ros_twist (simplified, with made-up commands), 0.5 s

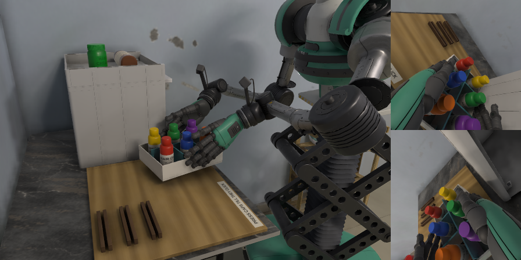R 473 60 823, -2 96 -26, 90 -10 -42, 29, tips 55 104 75, 26 141 100, 5 155 100, -17 147 95, -39 125 83. L 464 77 819, 79 -55 -28, -41 -81 42, 30, tips 56 -104 75, 27 -144 96, 4 -153 103, -18 -143 99, -40 -121 87. Base. Camera 528 879 1146, -8 -93 -37, -100 8 1

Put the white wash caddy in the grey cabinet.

right_twist: {linear: {x: -0.027, y: -0.011, z: 0.000}, angular: {x: 0.00, y: -0.01, z: -0.01}}
right_gripper: {position: 0.014}
right_thumb: {thumb_x: 0.000, thumb_y: 0.000, thumb_z: 0.000}
right_index: {index_x: 0.000, index_y: 0.000, index_z: 0.000}
right_middle: {middle_x: 0.000, middle_y: -0.003, middle_z: 0.001}
right_ring: {ring_x: 0.000, ring_y: -0.003, ring_z: 0.002}
right_little: {little_x: -0.002, little_y: -0.003, little_z: 0.005}
left_twist: {linear: {x: -0.027, y: -0.010, z: 0.001}, angular: {x: 0.00, y: 0.00, z: -0.01}}
left_gripper: {position: 0.014}
left_thumb: {thumb_x: 0.000, thumb_y: 0.000, thumb_z: 0.000}
left_index: {index_x: 0.000, index_y: 0.001, index_z: 0.000}
left_middle: {middle_x: 0.000, middle_y: 0.000, middle_z: 0.000}
left_ring: {ring_x: -0.001, ring_y: -0.002, ring_z: -0.001}
left_little: {little_x: 0.002, little_y: 0.001, little_z: 0.000}
cmd_vel: {linear: {x: 0.000, y: 0.000}, angular: {z: 0.000}}
